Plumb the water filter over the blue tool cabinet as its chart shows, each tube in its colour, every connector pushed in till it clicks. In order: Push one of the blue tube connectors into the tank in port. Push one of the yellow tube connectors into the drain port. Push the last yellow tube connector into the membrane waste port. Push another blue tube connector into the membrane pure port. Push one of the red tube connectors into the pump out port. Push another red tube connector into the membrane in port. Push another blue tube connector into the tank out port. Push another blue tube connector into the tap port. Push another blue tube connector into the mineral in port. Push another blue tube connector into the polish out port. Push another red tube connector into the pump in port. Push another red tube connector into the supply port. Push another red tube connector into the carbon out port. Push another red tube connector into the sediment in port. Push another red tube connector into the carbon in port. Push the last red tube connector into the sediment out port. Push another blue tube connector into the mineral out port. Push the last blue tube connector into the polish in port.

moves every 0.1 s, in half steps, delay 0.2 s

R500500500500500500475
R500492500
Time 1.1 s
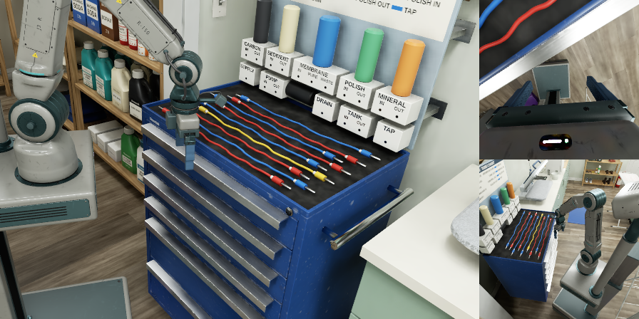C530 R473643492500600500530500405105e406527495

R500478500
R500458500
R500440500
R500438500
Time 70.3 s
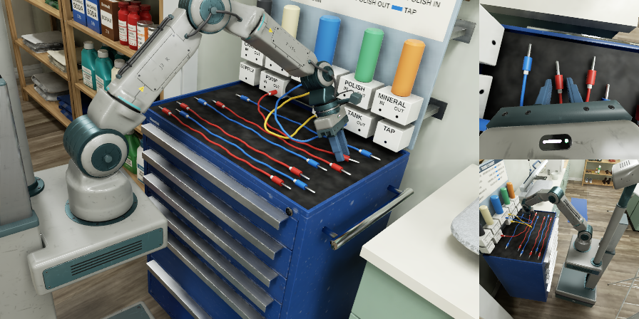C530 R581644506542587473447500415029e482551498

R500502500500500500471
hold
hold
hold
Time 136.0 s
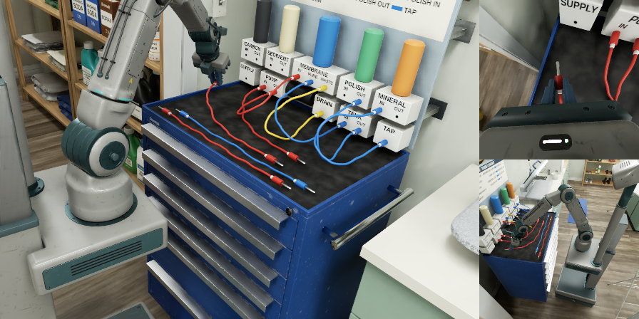C530 R492632600524586544587501451014e454538501

R529508538500538498500
R531508536500532500500
R531508532500522500500
R526508524500512500500
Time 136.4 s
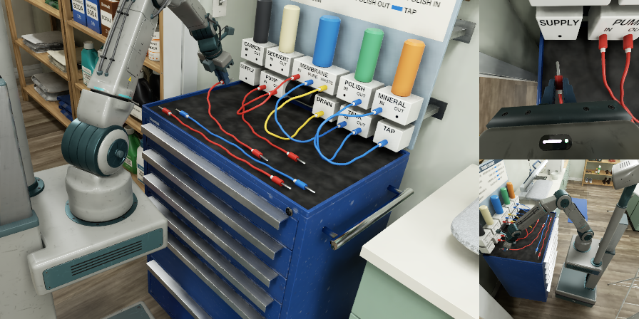C530 R499634609536587535570500429014e451543513

R517504517
R509500507
R504500502
hold
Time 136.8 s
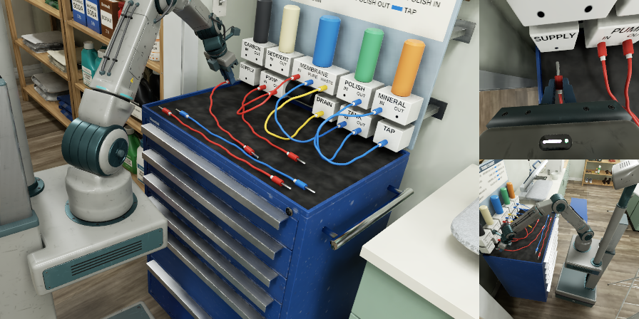C530 R502635612537587534568500426014e452547517

hold
hold
R511500511
R522500522500502500500
R524504524
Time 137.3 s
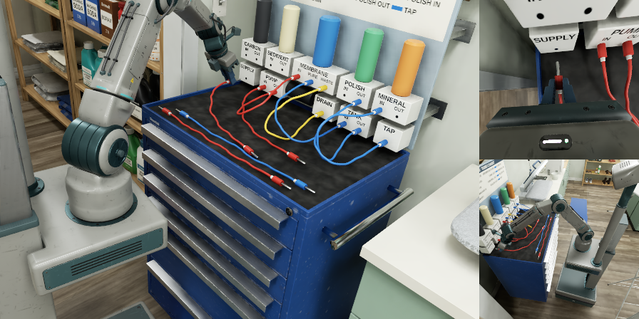C530 R503635612537586534568500426014e453548518

R517506517
R515506513
R517508515
R524504520
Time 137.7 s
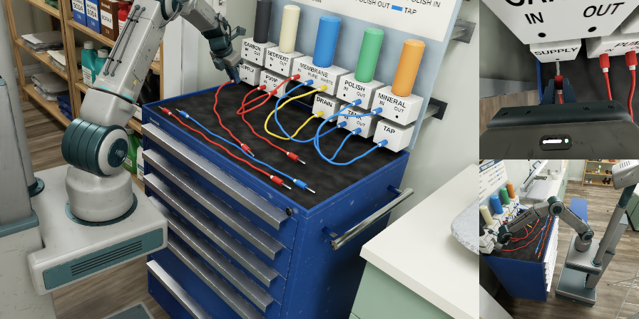C530 R507636617537587534567500426014e455551521

R532498528
R535500531
R532498530
R530498528
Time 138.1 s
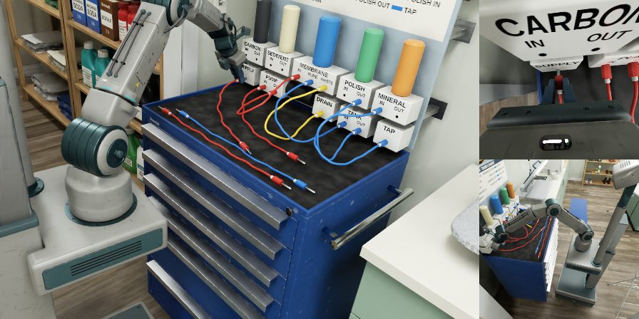C530 R512636621536588532567500426014e459556525

hold
R509498509
R504498506
hold
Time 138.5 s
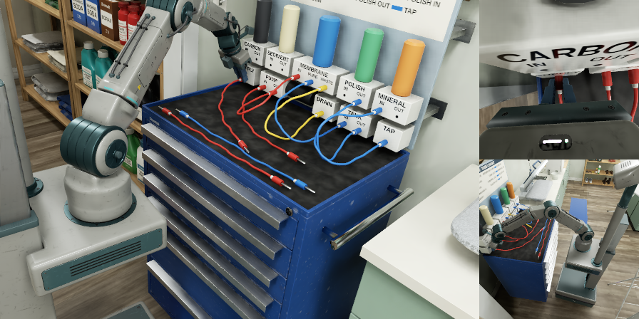C530 R513636622536588532567500426014e460558526

R504498504
hold
hold
R502498502502500498515
R500496500
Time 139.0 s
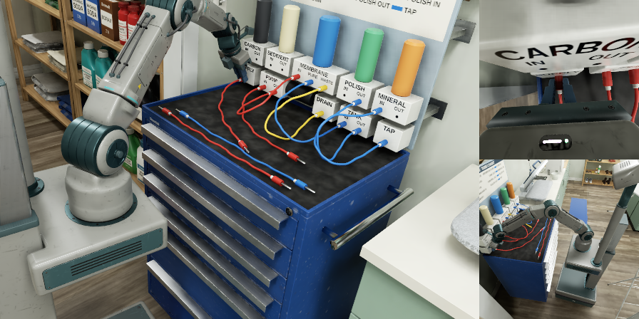C530 R513636622536587533567500426014e460557525

R496490496
R489480491
R486466479502502500500
R485456467500506500500e487464467
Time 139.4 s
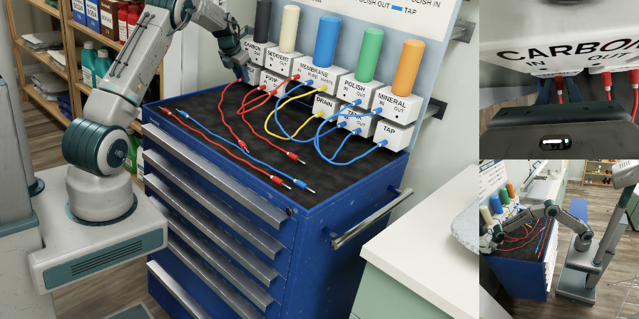C530 R512635622537587533567500426029e459556524

R494452448500514500500
R507458431500522500500
R519464414500530500500
R525468406500536500500
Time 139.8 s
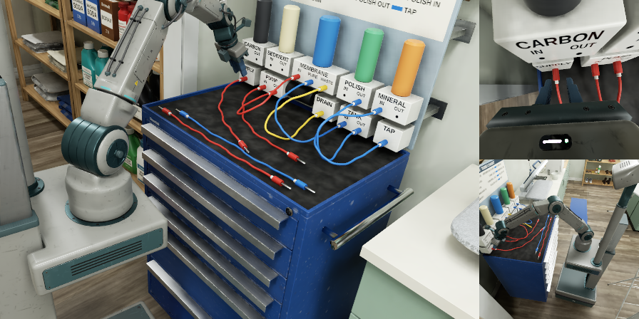C530 R510626613539587531562500421029e455547516

R530470401498538500500
R531470403498538500500
R531468403500536500500
R529468403500536500500
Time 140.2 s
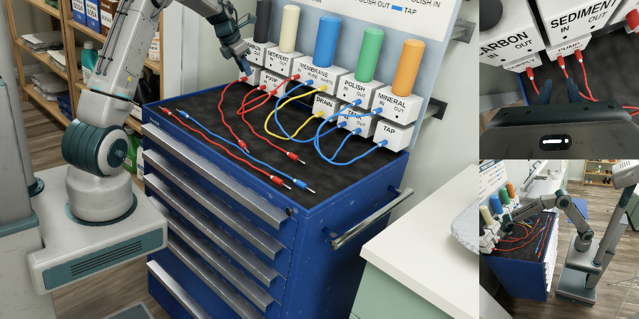C530 R517619591546587519537500407029e450539507

R531470403498538500500
R531472403498538500500
R531474403500536500500
R530476401500536500500
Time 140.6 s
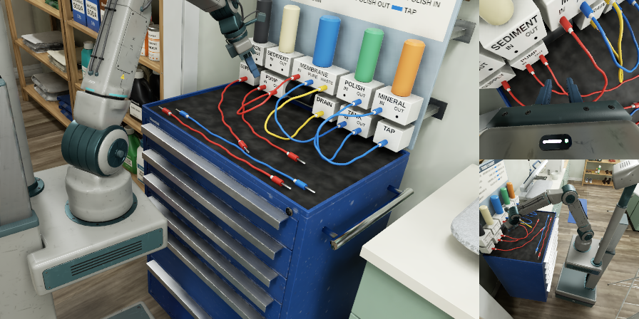C530 R522613573550586508514501401029e447534498

R532484401498538500500
R533494403498538500500
R532498401500536500500
R534498399500536500500
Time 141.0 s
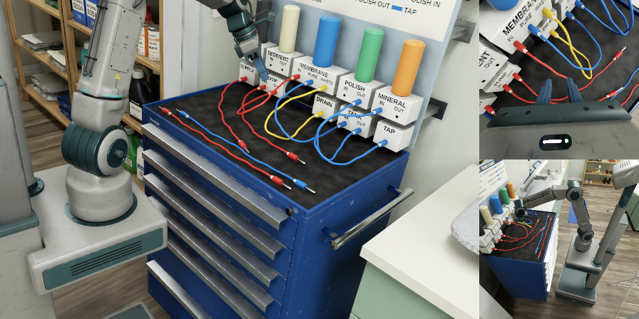C530 R528609553550587494488500401029e445531491

R534502399498538500500
R533506403498538500500
R533518405500536500500
R531534409500536500500
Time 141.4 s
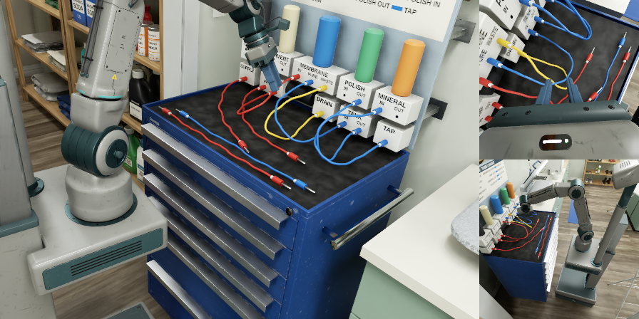C530 R535609532546586481462500408029e446530487

R530554419500536500500
R527570432500536500500
R523574438500536500500
R520572444498532500500
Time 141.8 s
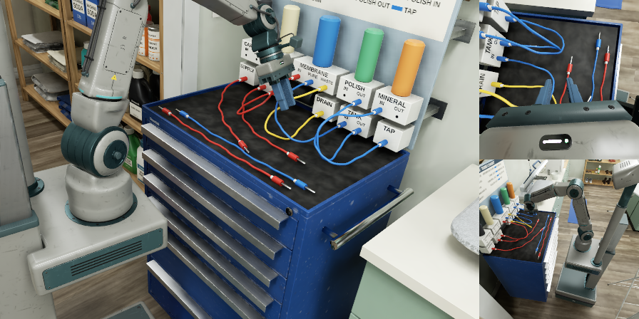C530 R541618514540587470439501421029e451532489

R515554459500524500500
R510536473500516500500
R505516488
R502506496
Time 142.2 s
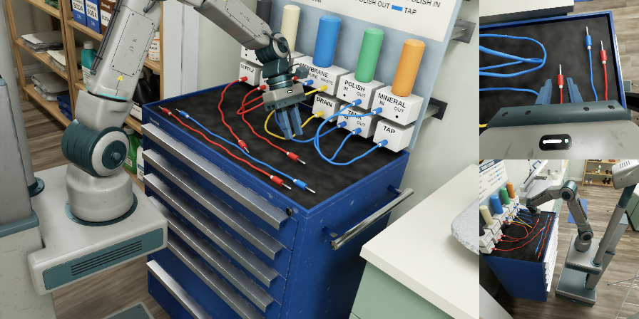C530 R545632503532587462423500436029e457536494

hold
hold
R500510500
R500522502
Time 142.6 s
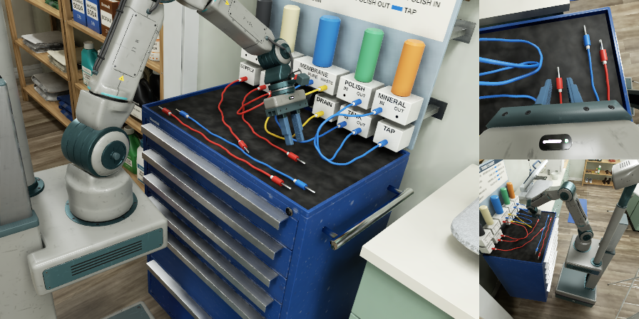C530 R545632502532587461423500437029e458536495

R502534502
R502540502
R500540498
R500532498
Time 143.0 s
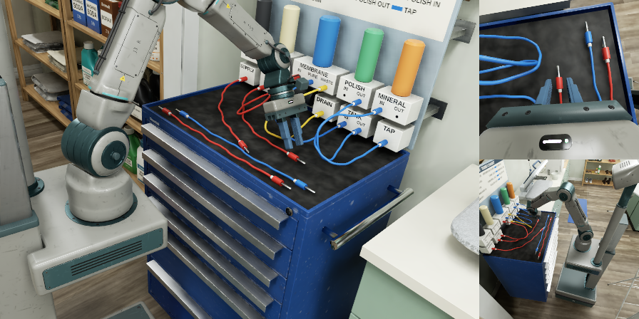C530 R546638503532586461423500437029e460538498

R500522500
R500514502
hold
R500502500500498502471
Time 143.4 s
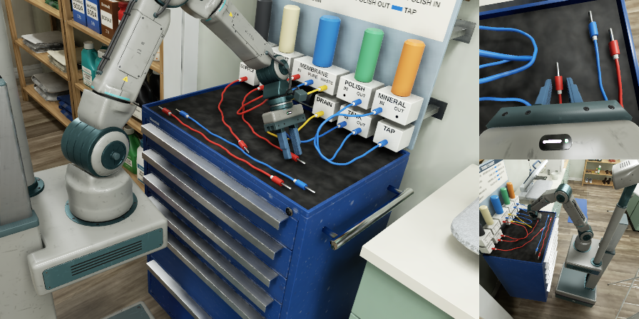C530 R546644502532586461423500437029e462540500

hold
hold
hold
hold
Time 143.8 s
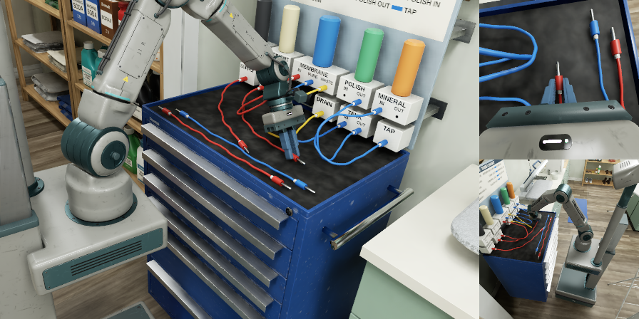C530 R546644502532587461423500436014e462540500

hold
R500494500
R498480502
R491456509502492500500
R481434517502482500500
R468418529500474500500
R459412539498466500500
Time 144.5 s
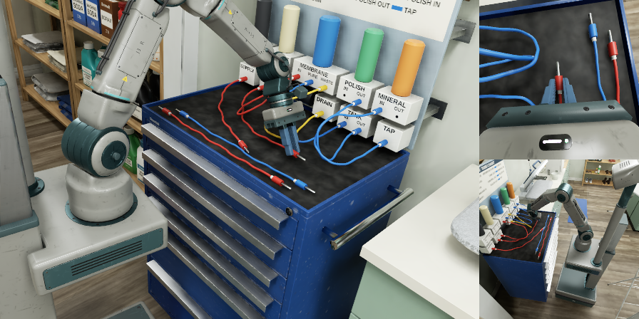C530 R544638504533587463426500433014e457536495

R450414552498462500500
R444420558500460500500
R441434565500460500500
R435448569500460500500
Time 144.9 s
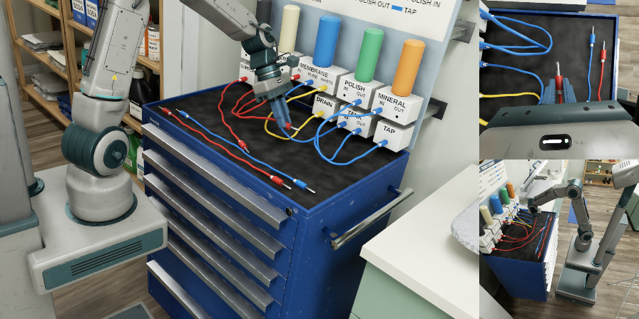C530 R535620513541587472445500417014e445529483

R430466578500460500500
R426480580500460502500
R426492582500460502500
R426496584500460500500
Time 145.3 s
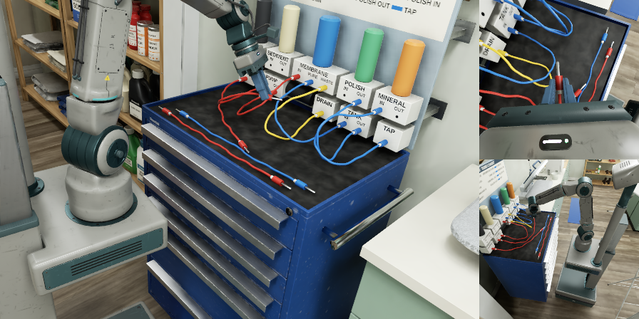C530 R522610528548587486471500404014e438527476

R426500584500460500500
R430504586500460500500
R447506590502460502500
R465508597502460502500
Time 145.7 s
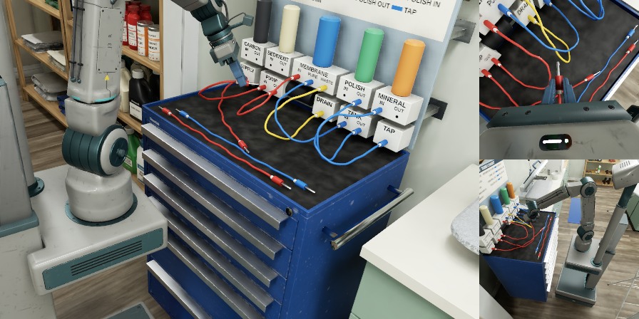C530 R504610548550587501504499400014e435526476

R488510603500460500500
R504510606500458500500
R514508609502458500500
R516506609502460500500
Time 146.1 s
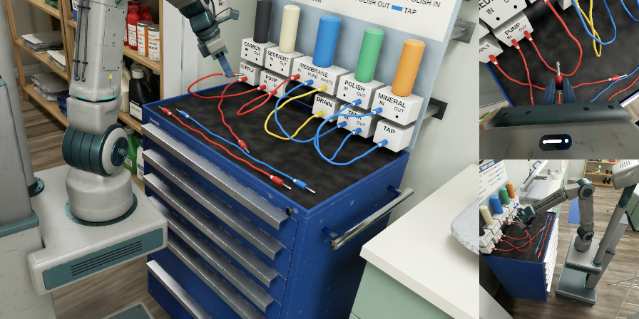C530 R500611567548587514529499404014e438529486

R516506609502460500500
R518508607502462500500
R521508595502468500500
R524506578502476500500
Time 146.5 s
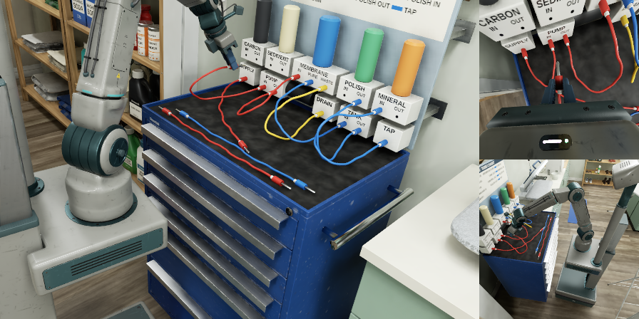C530 R504613592541587529558500419014e445535499

R522504550500486500500
R518504527500494500500
R509502509
hold
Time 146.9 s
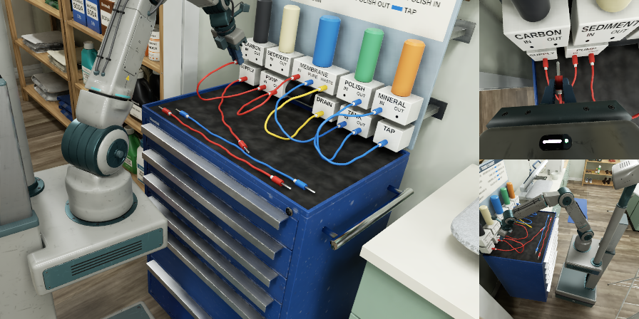C530 R508614604537587533567499426014e451540507

R500498500
hold
R504500502
R513500511
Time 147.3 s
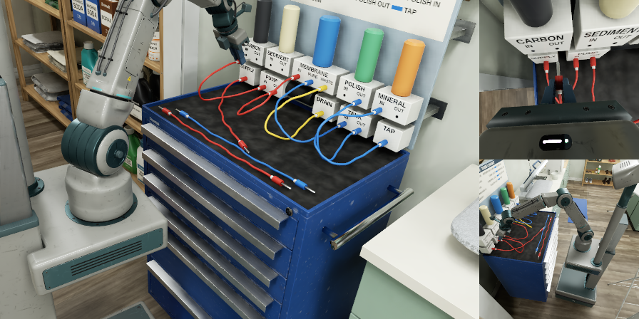C530 R509614605537587533567500426014e452540508

R524500520500500502500
R526504522
R521506516
R517508513
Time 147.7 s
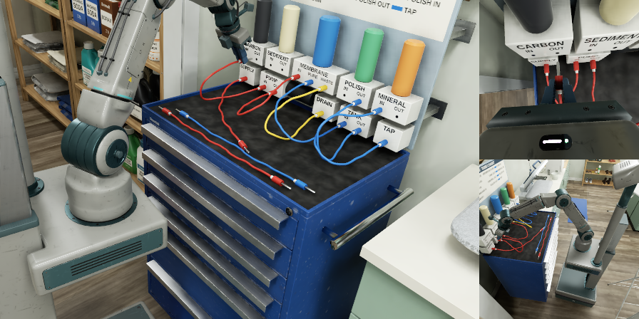C530 R512614607536587533567500426014e455543511

R517508515
R522502520
R530500528
R532500530
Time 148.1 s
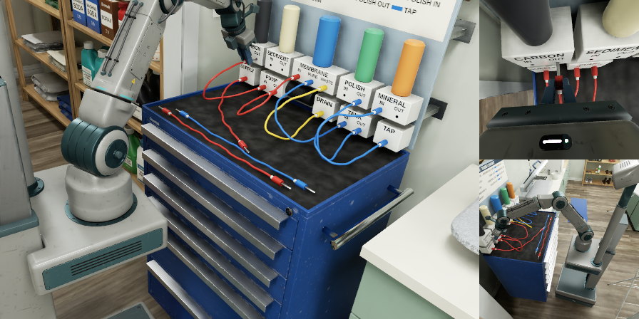C530 R516615611536587533567500426014e457547514

R532500530
R530500528
hold
R511500511
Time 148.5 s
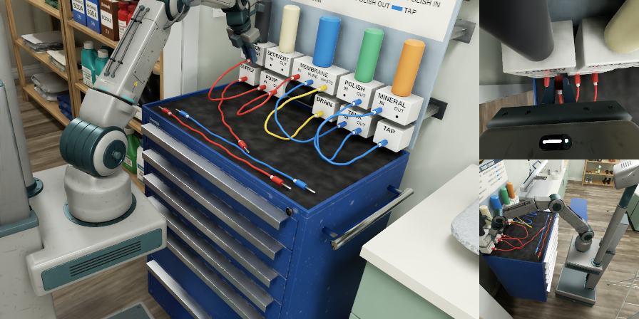C530 R520615614535588531567500426014e461552519

R507500508
R504500506
hold
hold
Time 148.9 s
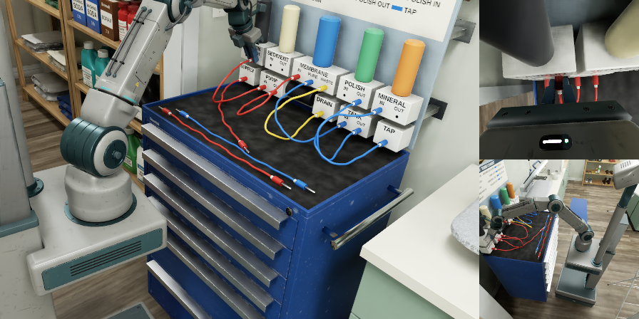C530 R520615614535588532567500426014e460551518

R504498504504500498515
R502498502
R496490498502500498500
R487480491
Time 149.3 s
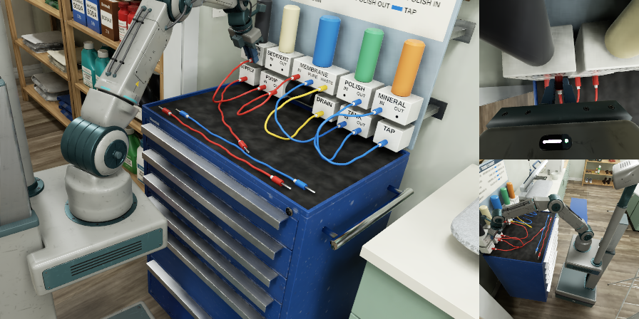C530 R520615615536587534567501426029e460550517

R482464479500502500500
R479458467500508500500
R482466453500518500500
R485482441500526500500
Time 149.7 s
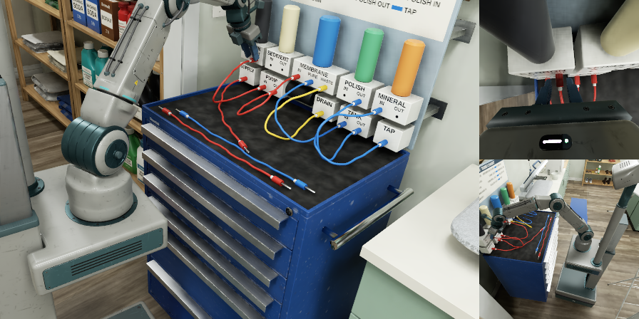C530 R518610612536587533567500425029e457546513

R491494431500534500500
R492500426500538500500
R494502424500540500500
R496502424498540500500
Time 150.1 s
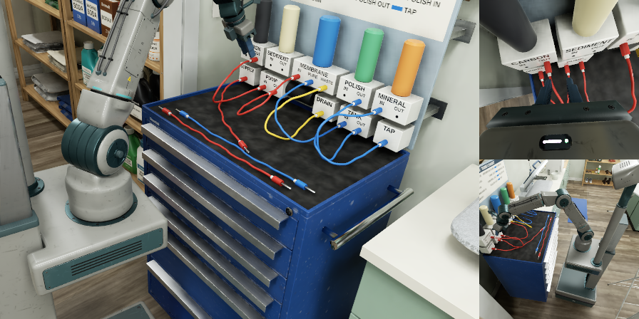C530 R514607597543587524547501412029e449539506

R496502424498540500500
R496504424500540500500
R496504424500540500500
R496502426498540500500
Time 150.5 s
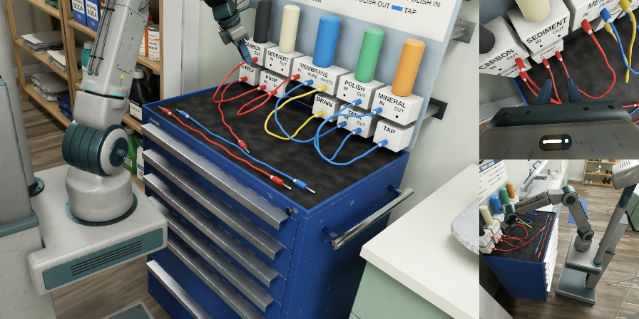C530 R513608581548587511520501402029e444535500

R494502428498540500500
R496504426498542500500
R496502424500540500500
R498502424500540500500
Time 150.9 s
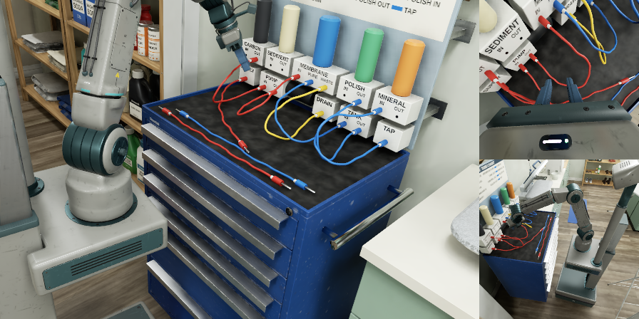C530 R512608568550587498494501400029e440532495

R498504426500540500500
R498506428498540500500
R499512430498540500500
R499522432498540500500
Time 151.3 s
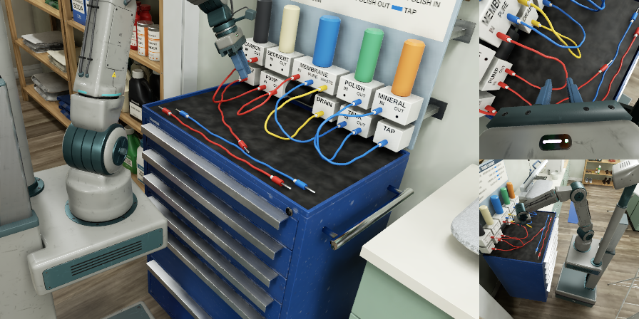C530 R512609550546587482462501407029e439530491

R499534436500540500500
R499542438500540500500
R501546438500540500500
R501546440498540500500
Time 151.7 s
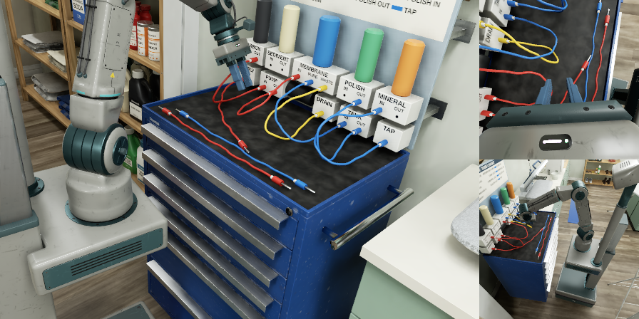C530 R511614538540587471440501420029e439530490

R501546440500540500500
R501546440500540500500
R501546440500538500500
R502542446500534500500
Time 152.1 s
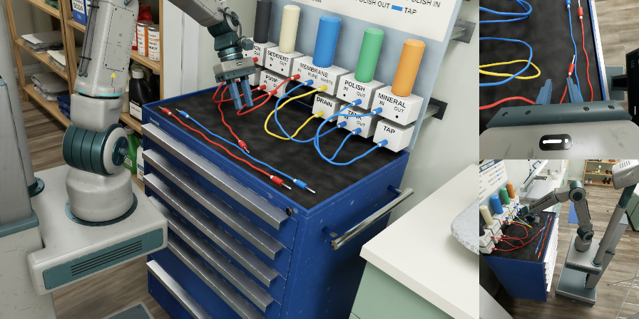C530 R512624525530587460419501441029e442531492

R501530458500526500500
R500518472500518500500
R499510488
hold
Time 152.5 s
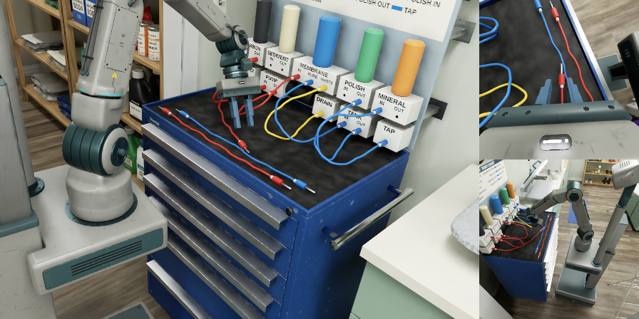C530 R512632514520587454408501461029e444532494

hold
hold
R502514498500500502495
R504530498
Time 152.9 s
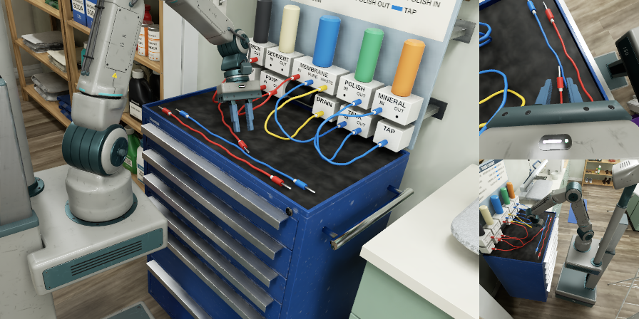C530 R512633514520587454407501462029e444532494

R504534498500502502500
R500530500
R498524500
R500520500
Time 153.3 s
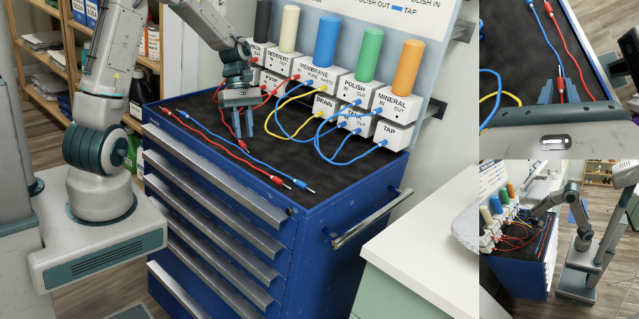C530 R512639514518587454407500463024e446534498

R508512503
R517506507
R515510507
R506518502
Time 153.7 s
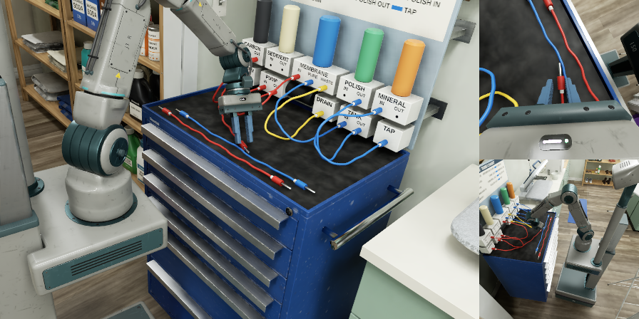C530 R514642514518587454407500463024e448536500

R500514500
hold
hold
R500502500500498500476
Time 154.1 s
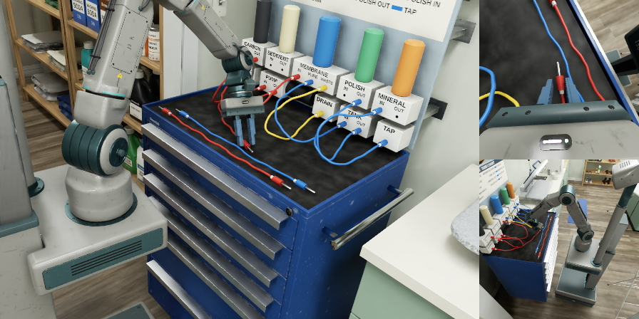C530 R514644515518587454407500463024e449537502

hold
R500502500500500502500
hold
hold
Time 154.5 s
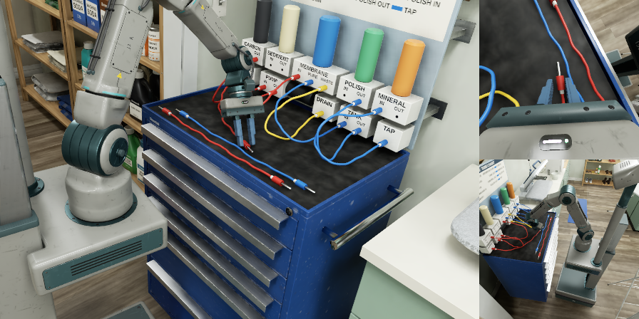C530 R514644515518587454407500463024e449537502

hold
hold
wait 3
R498494498
R498482500500498500500
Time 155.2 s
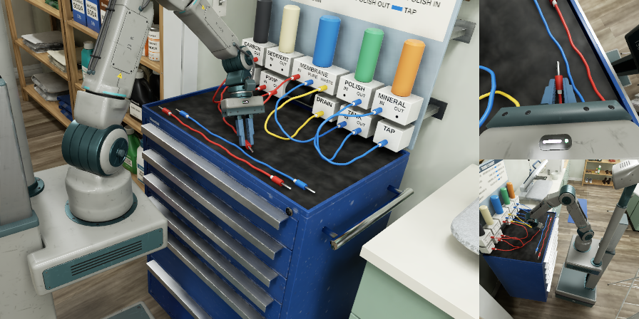C530 R515644515518587454407500463014e449537502

R499464508500490500500
R499452516500482500500
R498446526500474500500
R498444532500466500500
